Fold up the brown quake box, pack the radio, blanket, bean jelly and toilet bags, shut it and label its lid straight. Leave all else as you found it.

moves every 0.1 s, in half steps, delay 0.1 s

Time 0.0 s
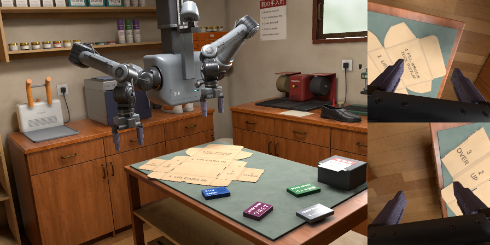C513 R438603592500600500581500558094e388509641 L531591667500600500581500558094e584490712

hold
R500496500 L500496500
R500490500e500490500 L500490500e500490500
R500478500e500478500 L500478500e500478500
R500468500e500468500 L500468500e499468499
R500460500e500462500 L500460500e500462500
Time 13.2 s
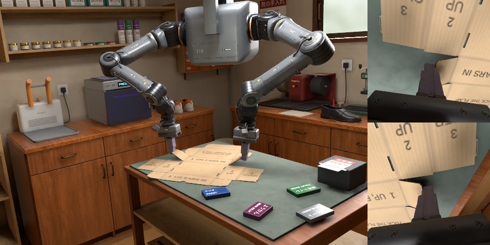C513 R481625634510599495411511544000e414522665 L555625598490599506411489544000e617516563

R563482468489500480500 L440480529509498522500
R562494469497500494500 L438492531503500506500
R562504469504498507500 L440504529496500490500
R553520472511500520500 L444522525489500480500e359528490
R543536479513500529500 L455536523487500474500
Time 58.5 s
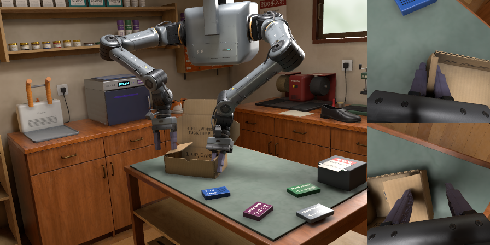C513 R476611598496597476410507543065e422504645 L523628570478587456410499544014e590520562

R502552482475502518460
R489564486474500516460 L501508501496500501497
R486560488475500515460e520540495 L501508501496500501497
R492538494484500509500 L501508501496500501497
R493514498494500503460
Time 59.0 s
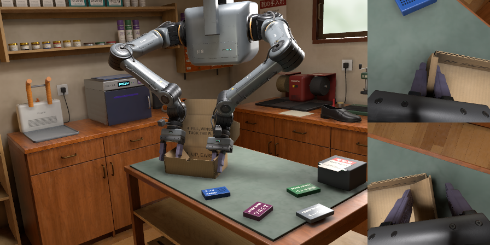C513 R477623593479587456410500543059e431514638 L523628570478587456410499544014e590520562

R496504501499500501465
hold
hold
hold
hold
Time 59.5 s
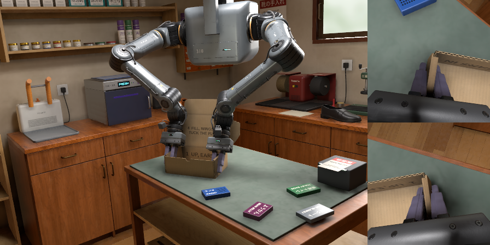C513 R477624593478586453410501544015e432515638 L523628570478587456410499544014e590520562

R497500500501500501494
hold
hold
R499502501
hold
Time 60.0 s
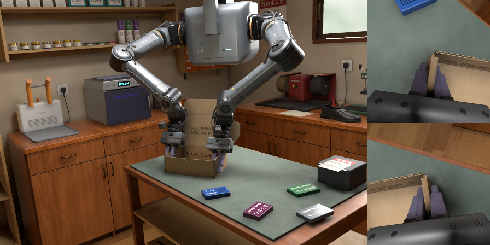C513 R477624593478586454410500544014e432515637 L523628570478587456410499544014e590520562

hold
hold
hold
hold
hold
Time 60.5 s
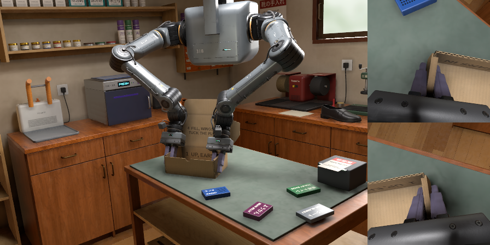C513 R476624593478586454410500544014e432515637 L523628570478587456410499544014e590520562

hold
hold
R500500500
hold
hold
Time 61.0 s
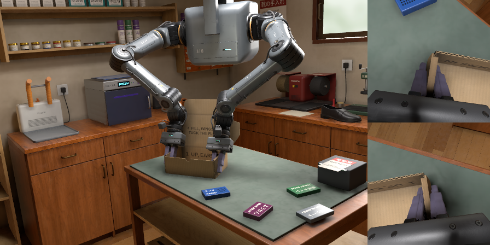C513 R476625593478586454410500544013e432515637 L523628570478587456410499544014e590520562

R500506500
R500514500500500500508e497516508
R500522500
R500530500
R501538501
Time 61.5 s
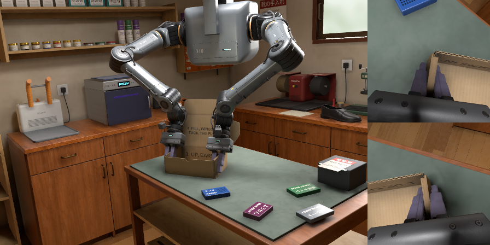C513 R476625593478586453410500544014e431516639 L523628570478587456410500544014e590520562

R501536501500500500506e505526506
R501538501e502530511
R500538500e504528510
R499540499e508524503
Re510520499
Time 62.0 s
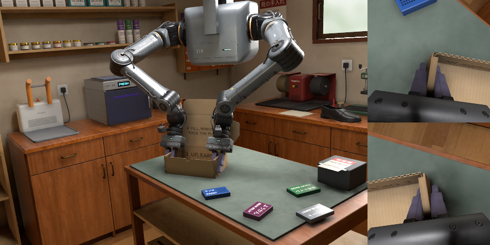C513 R476628593479588458410500544015e431520641 L523628570478587456410500544014e590520562

hold
R499534496489500505490
hold
hold
hold
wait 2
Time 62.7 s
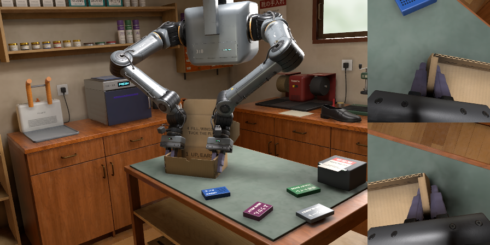C513 R477629594480589459410500544013e430521642 L523628570478587456410500544014e590520562

R499534496489500505510
R499534496489500505508
hold
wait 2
R496532496486500508500
hold
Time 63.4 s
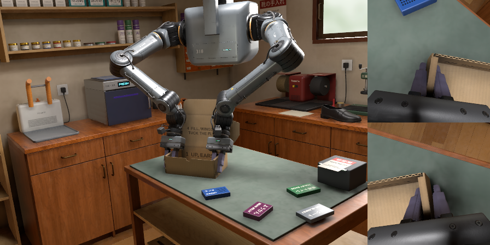C513 R477629594481590460410501544021e430521642 L523628570478587456410500544014e590520562

hold
R496530496486500508515 L501508501497500503522
R496522496 L501506501
R496512496 L501504501496500501500
R496500496 L501500501
R496486496 L501492501
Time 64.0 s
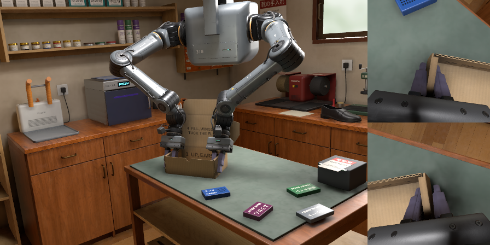C513 R477629594481589459410501543021e430521642 L523628570478587456410499543014e590520562

R499472496 L501476501e500486497
R500458500 L499462501499500501500
R500448500504500499500 L500450500507500496500
R501442501516500493500 L503444503517500492500
R503434503524500488500 L500434503524500488500
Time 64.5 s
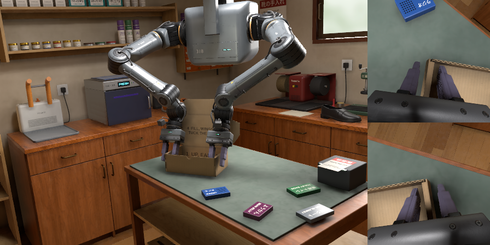C513 R477620593479588457410500543036e428517643 L524620570478588457410499544036e592516561

R501436504529500487500e490452493 L501436504527500485500
R498462504519502491500 L503462503520500489500
R501490501507502496500
L503502503
hold
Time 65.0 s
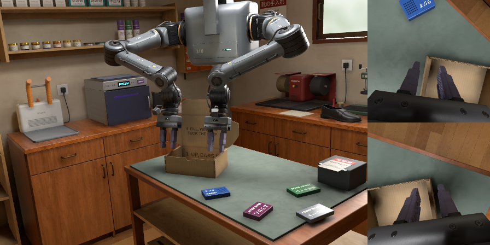C513 R477607594487595472410501544036e425509642 L524607571486595473410499544036e593508559

hold
hold
L500504500
R500502500
hold
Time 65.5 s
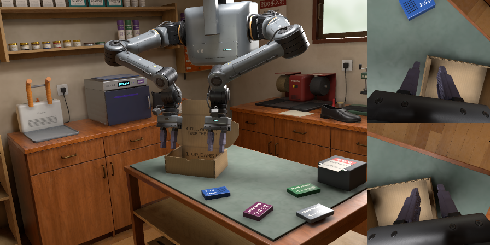C513 R477607594487595472410500544036e425509642 L524607571486595473410499544036e593508559

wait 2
R501502501500498500500 L503502503 B501500499
R506502500 L508502506500498500500 B502501496
R511500500500496500500 L514500506500496500500 B504502492
R517500501500494500500 L521500508500494500500 B506502488
R520500501500494500500 L525500509500494500500e510494499 B507502484
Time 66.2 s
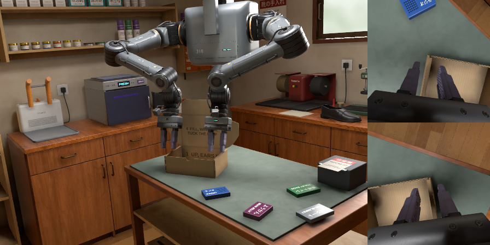C513 R477608594487595472410500543036e425509642 L525607571486595473410499543036e593509557

R523500501500494500500 L528500515500494500500 B508503481
R527500502500492500500 L532500514500492500500 B510503480
R528502501500492500500 L535502514500492500500 B510503480
R525500501500492500500 L532502514500492500500 B510503480
R525500504500492500500 L531502515500492500500 B509503480
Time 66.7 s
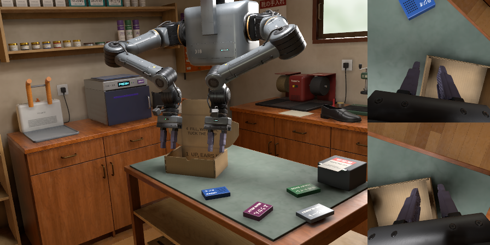C513 R477608594487595472410500544036e425510642 L524607571486595473410499544036e587508549

R523500501500492500500 L526500514500492500500 B508503482
R520502501500494500500 L524500511499494499500 B507503485
R516502502500496500500 L520500509499496499500 B506502489
R508500500 L513500505500498500500 B504501492
hold
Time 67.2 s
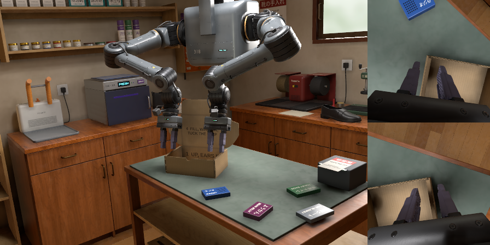C513 R477608594487595472410500544036e425511643 L524607571486595472410500544036e580509542

R503500500
hold
L500500500
hold
hold
R497476511505522485500 L494506459506524492510e529474492
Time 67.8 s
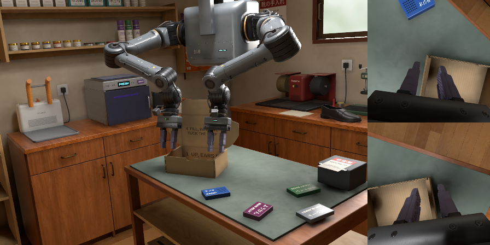C513 R477608595487595472410500544036e425511643 L524607571486595473410499544036e580509542

R492454524509546469500 L490512416510550485519e556460489
R488444525511554465500 L486510398513558485500e550462492
R491446528512554464500 L489514403513558485529e523470495
R491448531512554464500 L489514403513560485500
R492450529512554464500 L488512402512560483529
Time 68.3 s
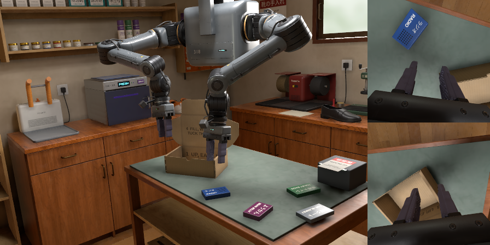C513 R475595601505598483439517578036e416508654 L522611549490599488439503579053e588502540

R495458535512554464500 L489514403512560483500
R499464540512554464500 L487512410512556483500
R504470545512552464500 L493506446507534490500
R505476550511552462503 L496502481
R511486556511554462500 L504502499
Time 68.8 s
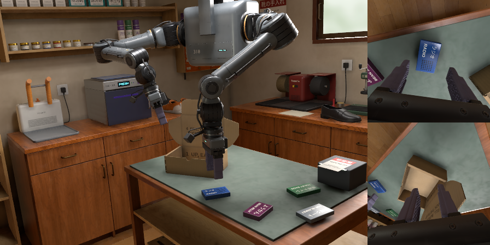C513 R474585612531594485492518598036e407507675 L519613528500600500478500598074e577500541

R511490558512554464504e489506609
R514490558512552464500e495496612
R512492557510548466500
R507496534505530479500
R502498511
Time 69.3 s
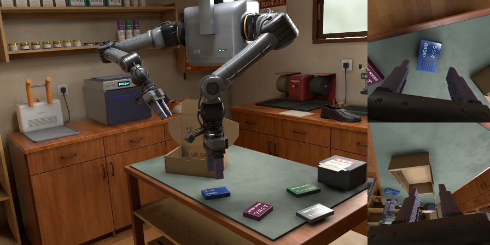C513 R477582627550583474542503591040e405508705 L519614529500600500478500598074e578500541

hold
hold
hold
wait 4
L500498500
hold
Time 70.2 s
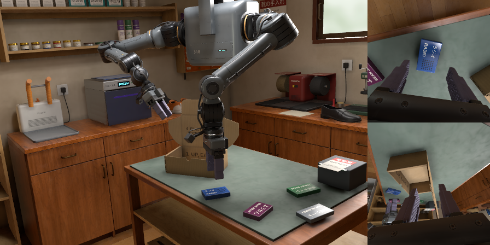C513 R477582627551582474543502590040e405508708 L519614529500600500478500598074e578500541

hold
hold
L499538499500502500497
L497574497
R500500500 L499582501
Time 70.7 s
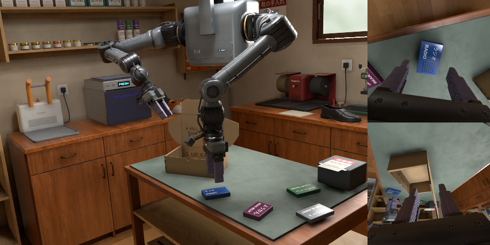C513 R477582627551582473543502590040e405508708 L519619528500600500479500598074e577501541

L497566500500502500500
L499542499
L500520500500500500497
L500508500
L500502500500500500497
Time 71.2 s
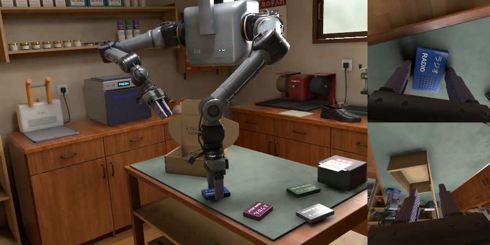C513 R477582627551582474543502590040e405508708 L519631528500600500479500598068e571511543

hold
L499500499499500501497
L500500500
L500500500500500500497
hold
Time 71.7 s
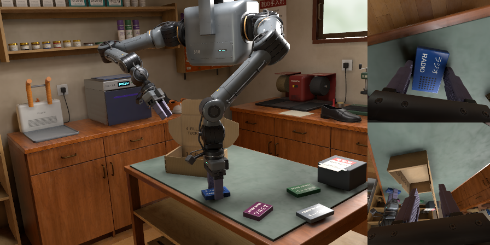C513 R477582627551582474543502590040e405508708 L519632528500600500479500598059e571511543

L500500500500500500497
hold
L500500500500500500497
hold
L500500500500500500497
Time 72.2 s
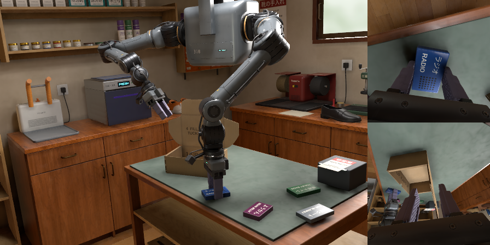C513 R477582627551582474543502590040e405508708 L519632528500600500479500598054e571511543

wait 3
L500452500
L500408503
L494398508500494500500e525434485
L491418531501488499500
L478444562501478499500
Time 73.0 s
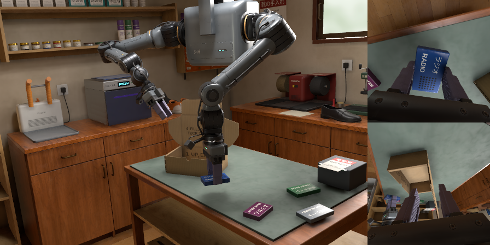C513 R477582627551582473543502590040e405508708 L518617529500600500477500597054e576502541

L469468587500466500500
L464486608500458500500
L461494616500456500500
L457498620500454500500
L458498622501452499500e437524518
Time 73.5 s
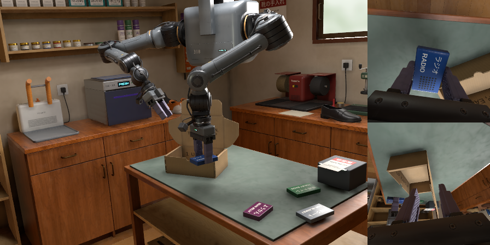C513 R477582627551582474543502590040e405508708 L510608553500600500448500586054e572501541

L458498622501452499500e431526523
L458498619500452500500e428528529
L459498620500454500500e424528536
L462498612501456501500e418510541
L475498570501472501500e444494528
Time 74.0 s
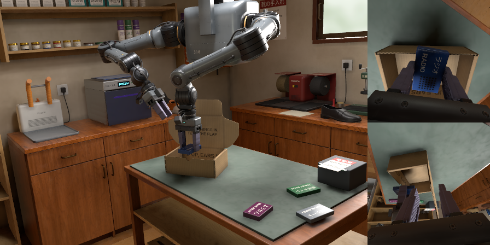C513 R477582627551582474543502590040e405508708 L498607586500600500417500555054e553509549

L492498521e477490511
L501500499501498499500e496496501
R500498500 Le500500500
hold
L500506497
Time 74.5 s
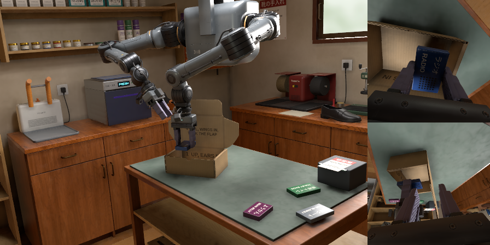C513 R477581627551582474543502590040e405508708 L495607595500600500410500544054e546507552

L500536497
L500570500
L500586503
L500582500
L501564499
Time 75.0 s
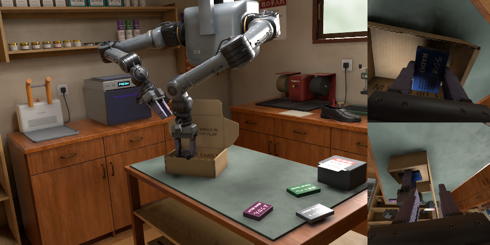C513 R477581627551582474543502590040e405508708 L495620595500600501410500544054e545515555

L500546500499500501512
L499522499
L500506500
hold
hold
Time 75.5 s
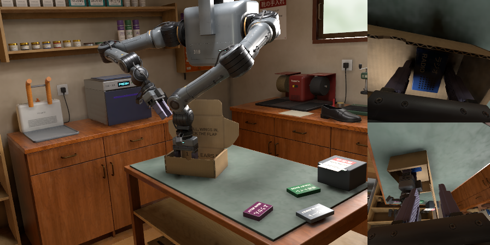C513 R477581627551582474543502590040e405508708 L495631595500600500410500544066e545522557

hold
hold
L500452497
L497404494
L500390486e509430472
L512406481500502500500
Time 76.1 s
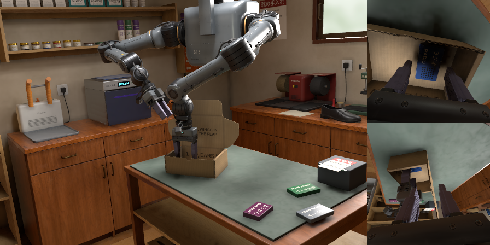C513 R477581627551582473543502590040e405508708 L495618594499600500410499544066e546516554

L537440452501508499500
L563476421501514499503
L581498405500516500500
R500500500 L582504401500516500504
L584506399500516500500e604474474
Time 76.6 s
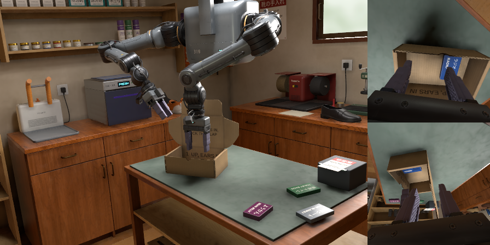C513 R477581627551582473543502590040e405508708 L510607576500600500415500553066e563504544

L584506399500518500503
L584508399500518500500
L582508398499516499500
L582508398499516499500
L584506399500518500500e578482507
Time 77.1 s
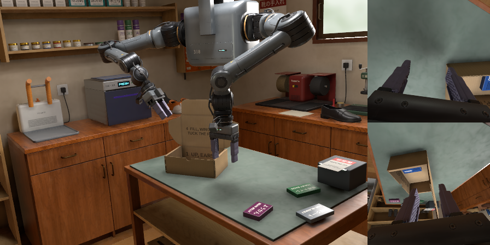C513 R477581627551582473543502590040e405508708 L533609549500600500425500566071e591499540

L585506398500518500500
L582506398500518500503e563502512
L584508399500518500500e556506513
L584506399499516501505
L582506398497516500500
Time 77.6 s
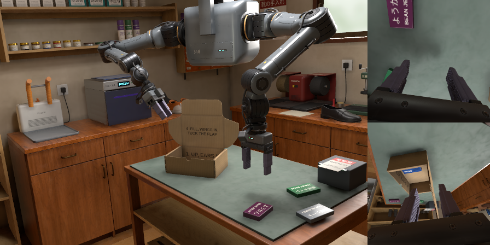C513 R477581627551582474543502590040e405508708 L556611521500600501437499577076e610497543

L584508399499518499500
L582506398500518500500
L584506399500518500500e494518500
L584508399499518499500
L578506405499516499503
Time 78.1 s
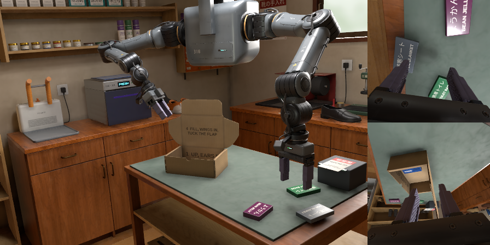C513 R477582627551582473543502590040e405508708 L579613493500600501450499587076e613499544

L547502439497510500500e477524496
hold
hold
L499498499
hold
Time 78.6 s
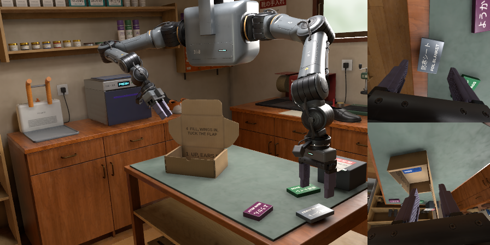C513 R477581627551582474543502590040e405508708 L588614483500600500456500590079e608503543

hold
hold
L498538504501498501497
L497574506
L497582506
L499564501
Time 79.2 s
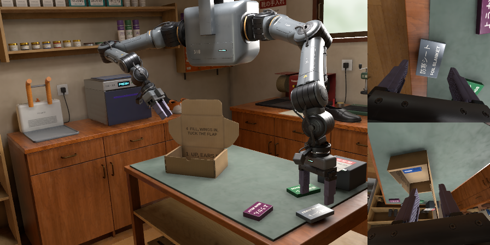C513 R477581627551582474543502590040e405508708 L588621483500600501455499589079e604509543

L500540500
L500522500499498499497
hold
L500502497500500500497
hold
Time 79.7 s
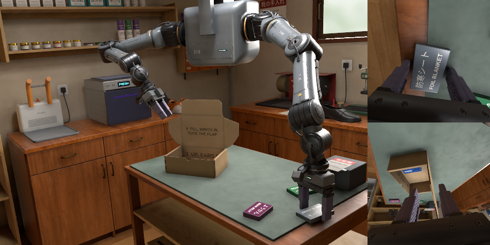C513 R477581627551582474543502590040e405508708 L587632484500600500454500589073e598517544

L500500500500500500497
hold
L500500500500500500497
hold
L500500500500500500497
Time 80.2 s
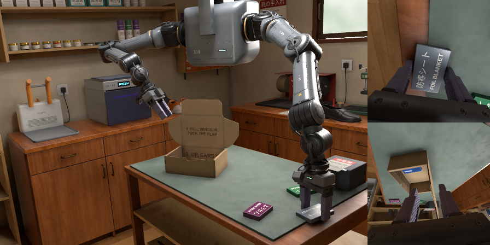C513 R477581627551582474543502590040e405508708 L587632483500600500454500589064e598517544

L500500500
L500500500500500500497
hold
L500500500500500500497
hold
hold
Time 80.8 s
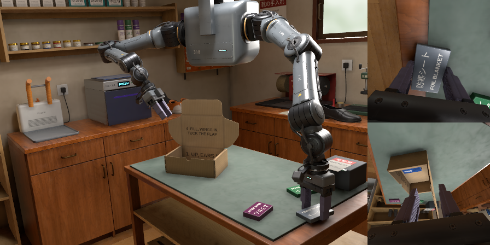C513 R477581627551582474543502590040e405508708 L587632483500600500454500589057e598517544

hold
L500454500
L500410503
L496398507500498500500
L481416526500496500500
L460444554500492500500
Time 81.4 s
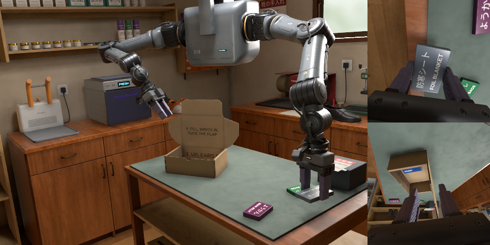C513 R477581627551582473543502590040e405508708 L586615485500600500453500588057e608505543

L447468575501486501500
L435486591501482501500
L429496600501482499500
L426500605501482499500e506498503
L426500605501482501500e496500498
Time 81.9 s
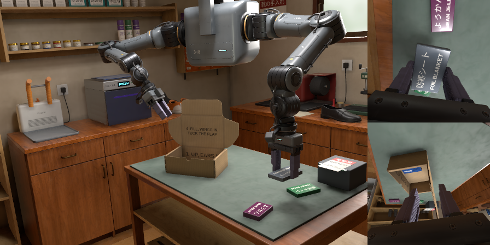C513 R477581627551582474543502590040e405508708 L570608508500600500441500581057e619499546

L427498604501482501500e487500495
L427498604501480501500
L425498604500480500500
L427500604501482499500
L427500604503482500500
